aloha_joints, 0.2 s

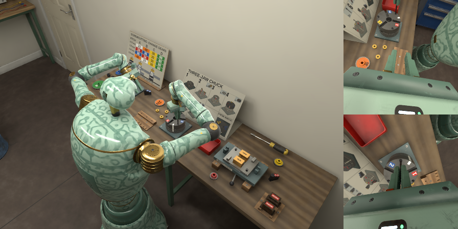R joints 94 19 -73 104 -141 134 141, 447 -42 154, 0 0 -100, -96 28 0, 5. L joints 71 76 -43 121 153 -92 -18, 397 230 231, 0 -71 -70, -100 0 0, 22. Torso joints 270. Base. Camera -298 -771 1212, 49 51 -71, 70 -72 -3
[1.233, 1.333, -0.744, 2.114, 2.678, -1.602, -0.315, 0.20, 1.649, 0.329, -1.280, 1.812, -2.468, 2.332, 2.459, 0.04, 0.270, 0.000, 0.000, 0.000]

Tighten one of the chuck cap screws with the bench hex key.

[1.233, 1.332, -0.744, 2.114, 2.678, -1.602, -0.314, 0.20, 1.700, 0.337, -1.323, 1.808, -2.385, 2.272, 2.185, 0.00, 0.270, 0.000, 0.000, 0.000]
